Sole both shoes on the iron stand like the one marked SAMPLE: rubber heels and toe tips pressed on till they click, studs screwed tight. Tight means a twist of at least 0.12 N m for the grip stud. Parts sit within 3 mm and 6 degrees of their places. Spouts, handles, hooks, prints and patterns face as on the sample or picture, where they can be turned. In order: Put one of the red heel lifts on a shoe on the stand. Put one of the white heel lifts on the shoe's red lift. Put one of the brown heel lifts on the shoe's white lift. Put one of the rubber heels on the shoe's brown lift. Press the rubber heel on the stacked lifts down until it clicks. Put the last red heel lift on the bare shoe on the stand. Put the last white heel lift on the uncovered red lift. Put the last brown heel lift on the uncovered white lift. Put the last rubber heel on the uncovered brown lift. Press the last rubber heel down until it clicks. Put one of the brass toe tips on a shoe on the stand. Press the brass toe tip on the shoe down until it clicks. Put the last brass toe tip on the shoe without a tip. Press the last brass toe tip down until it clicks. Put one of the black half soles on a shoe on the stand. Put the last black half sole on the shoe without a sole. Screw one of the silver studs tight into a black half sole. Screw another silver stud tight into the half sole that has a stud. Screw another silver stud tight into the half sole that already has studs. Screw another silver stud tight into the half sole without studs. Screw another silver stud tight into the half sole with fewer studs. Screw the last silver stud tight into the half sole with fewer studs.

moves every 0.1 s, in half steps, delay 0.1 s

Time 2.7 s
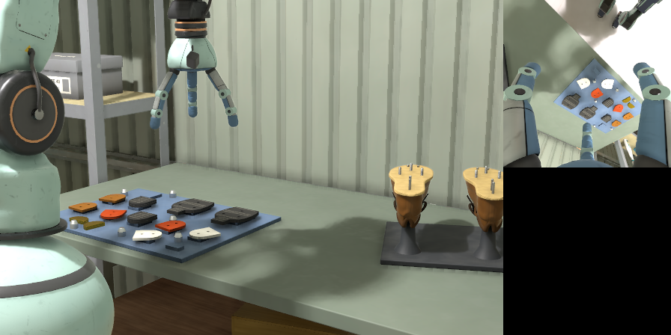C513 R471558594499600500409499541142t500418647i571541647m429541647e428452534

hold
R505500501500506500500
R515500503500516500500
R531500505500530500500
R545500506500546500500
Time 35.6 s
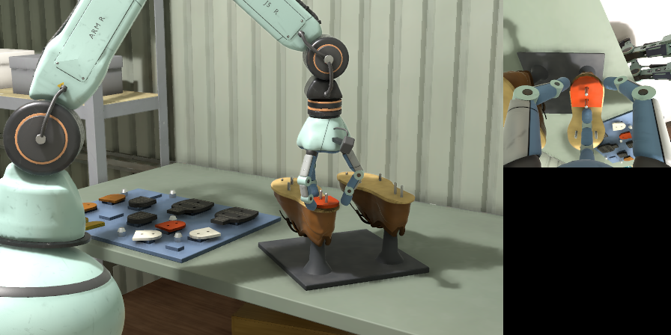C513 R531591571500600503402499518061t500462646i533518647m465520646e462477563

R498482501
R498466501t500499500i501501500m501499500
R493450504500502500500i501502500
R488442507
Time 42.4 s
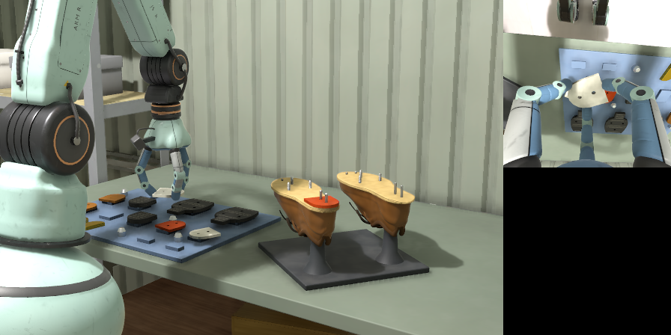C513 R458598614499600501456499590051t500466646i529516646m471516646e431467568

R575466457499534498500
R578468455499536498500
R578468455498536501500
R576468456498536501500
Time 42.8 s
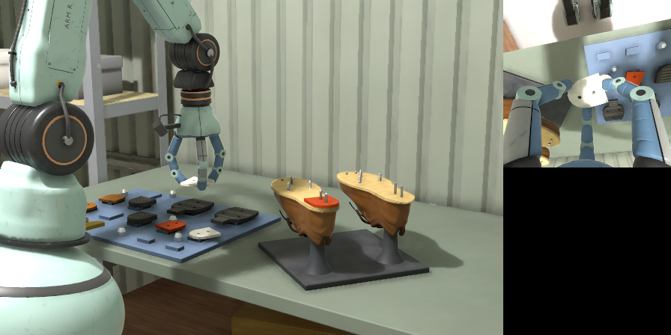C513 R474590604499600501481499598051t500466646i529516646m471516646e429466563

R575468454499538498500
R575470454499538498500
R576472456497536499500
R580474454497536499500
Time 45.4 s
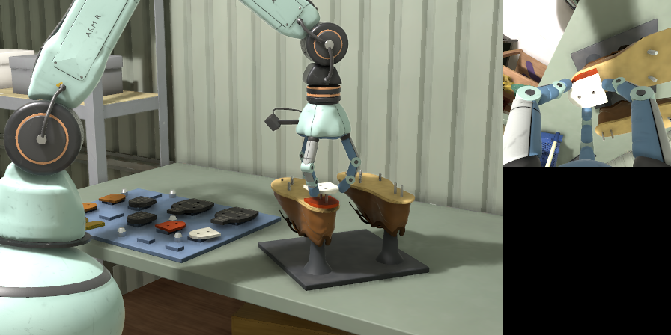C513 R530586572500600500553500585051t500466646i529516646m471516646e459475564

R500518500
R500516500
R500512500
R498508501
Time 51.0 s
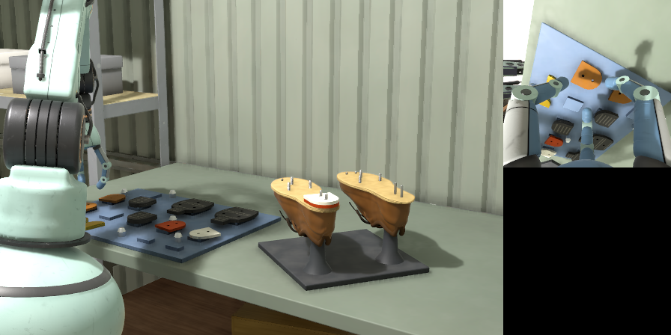C513 R398612678500600500564500577063t500460646i534520647m466520647e414493615

R500514500
hold
hold
R500500500
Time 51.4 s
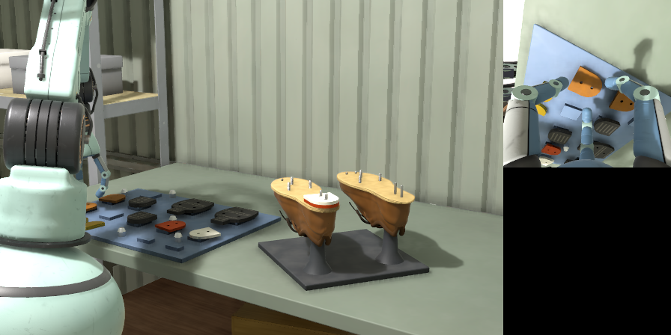C513 R397616679500600500564500577063t500460646i534520647m466520647e413495617

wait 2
R500510500
R501520497
R501530497
R500534500
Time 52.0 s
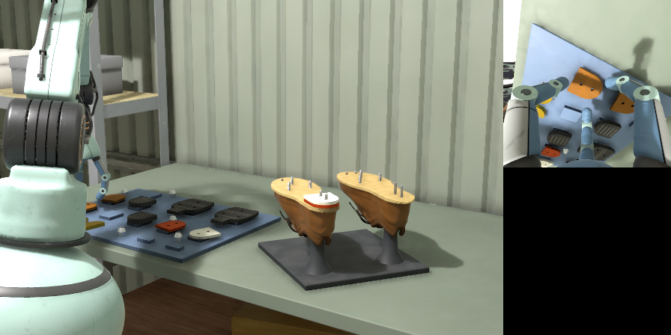C513 R397618679500600500564500577063t500460646i534520647m466520647e413496617

R500526500
R500512500
hold
R500502500
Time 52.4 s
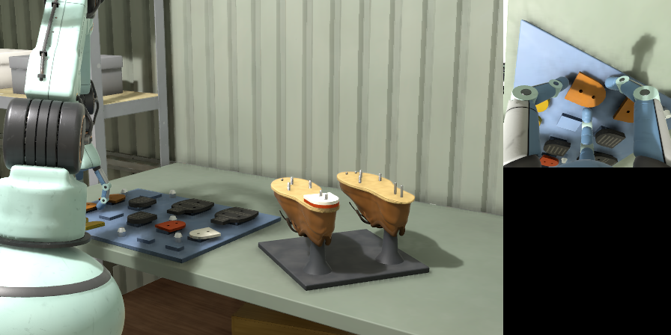C513 R397624679500600500564500577063t500460646i534520647m466520647e413499620

hold
hold
Rt500505500i496497500m505497500
hold
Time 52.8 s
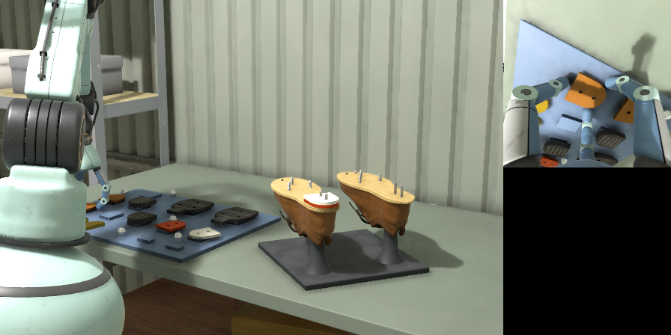C513 R397624679500600500564500577063t500460646i534520647m466520647e413499620

Ri496497500
Rt500505500i496498500m505497500
Rt500501500i498499500m502499500
Rt500505499i493496498m507496498
Rt500508498i488493496m512493496
Rt500510497i486493495m514492495
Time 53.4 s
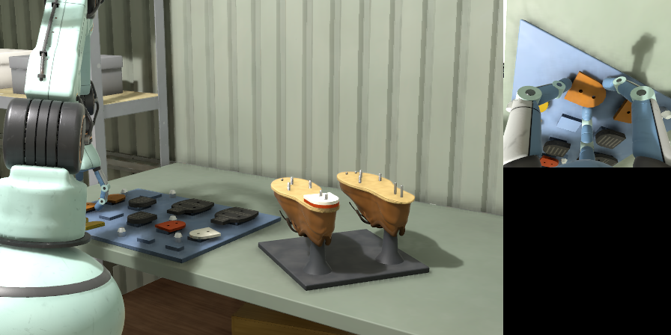C513 R397624679500600500564500577054t500465647i531517647m470517647e413499620

R500498500i487493496m513493495
R500488500
R503476498500502500500
R511458491
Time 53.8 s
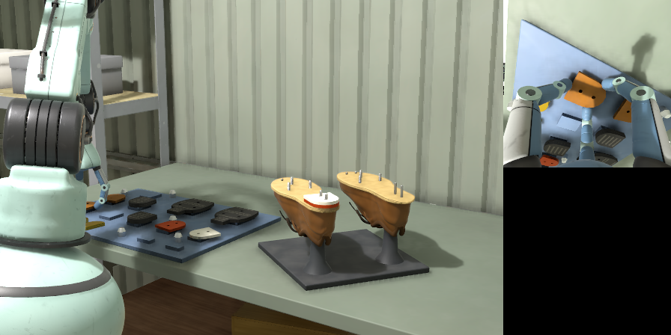C513 R397623679500600500564500577051t500466646i530517646m471516646e413498619

R521444484500504500500
R532442472500510500500
R543446466500516500500
R555456459498520501500
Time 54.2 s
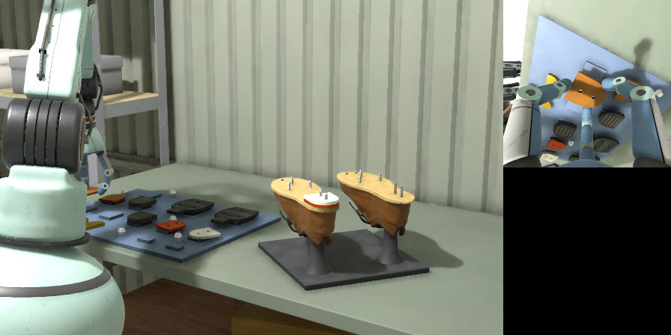C513 R402612675500600501567500574051t500466646i530517646m471516646e416490612

R565462449498524501500
R574466441500528500500
R580470435499530498500
R582472434497534499500
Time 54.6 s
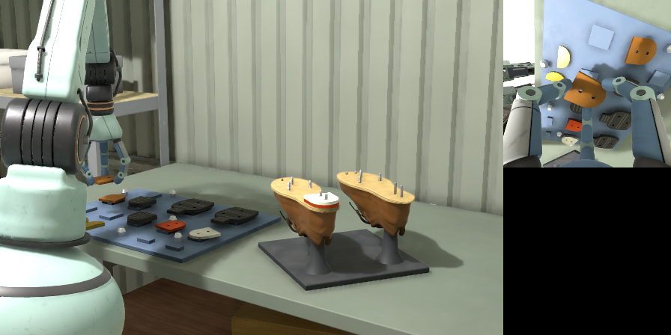C513 R415603664499600501579500561051t500466646i530517646m471516646e423481601

R581474437498536501500
R578474439499536498500
R576476440499536498500
R574476441497538499500
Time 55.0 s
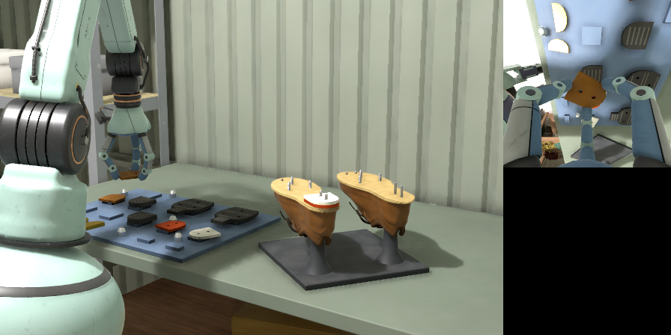C513 R433597650499600501593500538051t500466646i530517646m471516646e429474587

R574478444497538499500
R572478445499538498500
R569478444499536498500
R568478445499536498500
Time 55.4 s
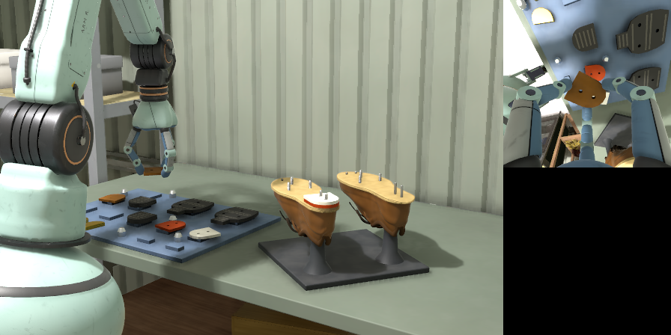C513 R449592637499600501600501509051t500466646i530517646m471516646e431470576

R569478447500538500500
R569478447498536501500
R568480445497536499500
R569478447499538498500
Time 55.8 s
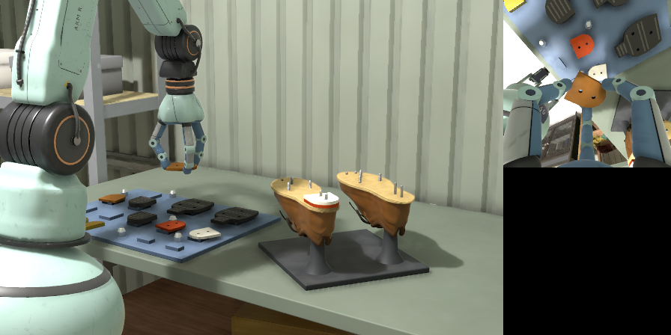C513 R464587625499600501598502481051t500466646i530517646m471516646e431467568

R567478448499538498500
R569478447497536499500
R569478444497536499500
R571478443499536498500
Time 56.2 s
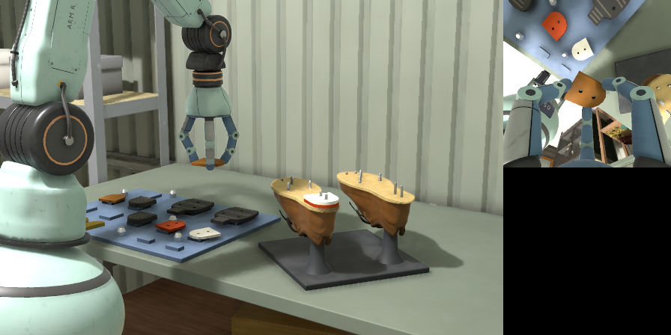C513 R479582613499600501589502454051t500466646i530517646m471516646e431466564

R573478442499536498500
R576476440497536499500
R578476439497538499500
R580476438497536499500
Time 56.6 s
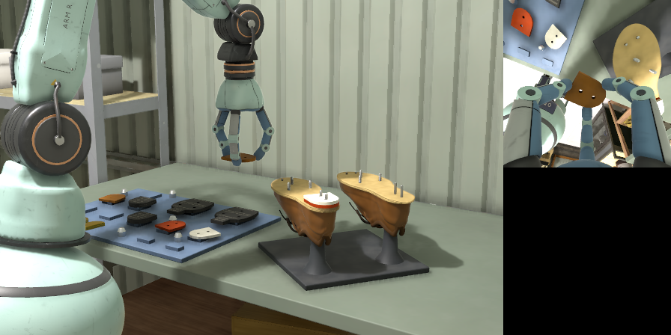C513 R495577600499600501572501431051t500466646i530517646m471516646e433466563

R582476434499534498500
R580478435499532498500
R577482437497530499500
R571494443497524499500
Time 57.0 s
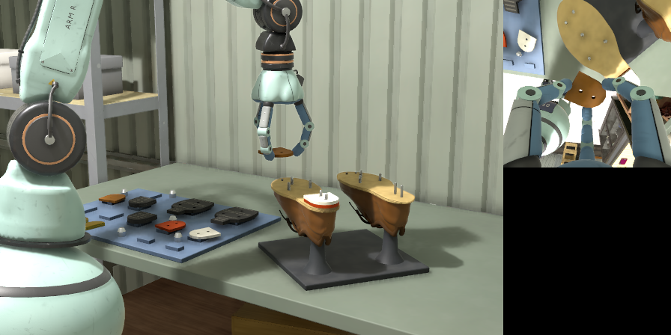C513 R513572586499600501551501414051t500466646i530517646m471516646e440468563

R562506451499520498500
R550522462500516500500
R539534471500512500500
R526542481499508498500
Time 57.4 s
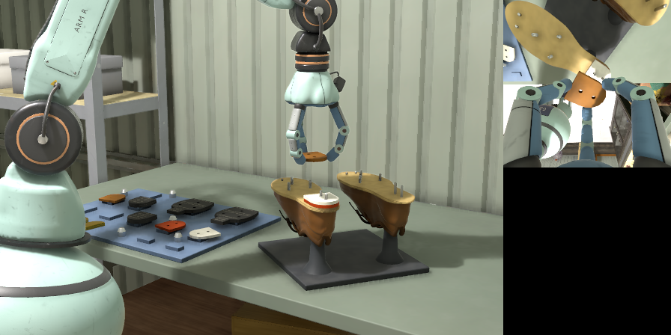C513 R526573575499600501537501407051t500466646i530517646m471516646e451472563

R514546488
R506536494499502498500
R502522499
hold
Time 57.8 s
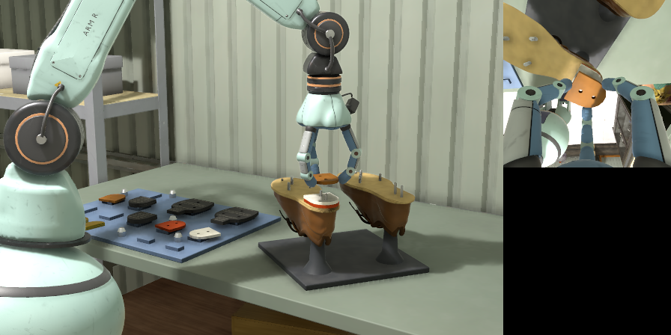C513 R530582571499600501533501405051t500466646i530517646m471516646e457474563

R500502500
hold
hold
hold
R500508500
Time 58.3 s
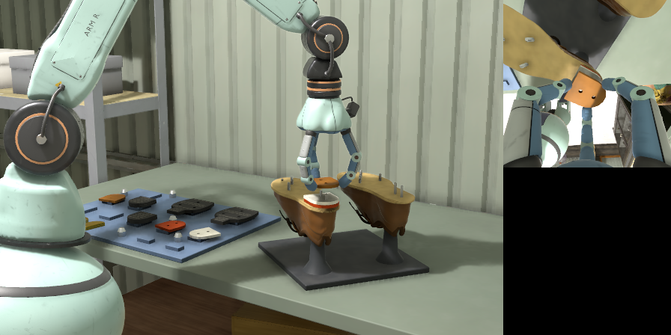C513 R530583571500600501532501405051t500466646i530517646m471516646e458475563

R500514500
R500512500t500510497m511493496
R500508500
R500506500
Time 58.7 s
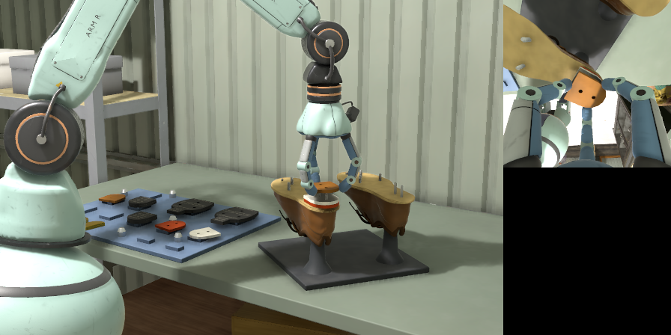C513 R531585571499600500532501405051t500466646i530517646m471516646e459475563

R500508500
R500510500
R498512501
R498512501
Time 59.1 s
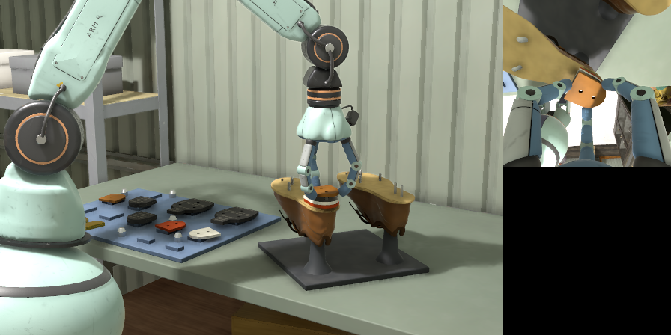C513 R530587571500600500532501405051t500466646i530517646m471516646e459476564

R500508500
R500504500
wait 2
Rt500507498i491495497m509495497
Rt500502499i497498499m503498499
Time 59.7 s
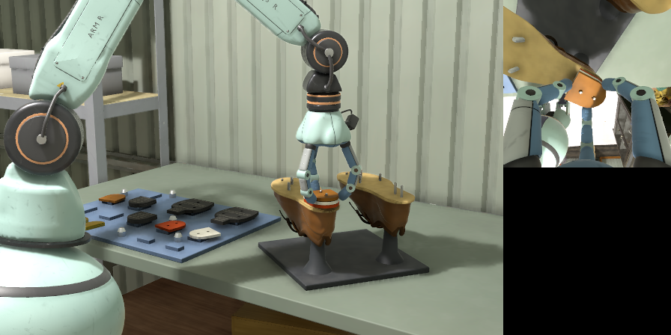C513 R530589571500600500532501405053t500466646i530517646m470517646e460476564

Rt500499500i501501500m499500500
Rt500497500i503502500m497501500
Rt500496500i503502500m496502500
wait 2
Rm499501500
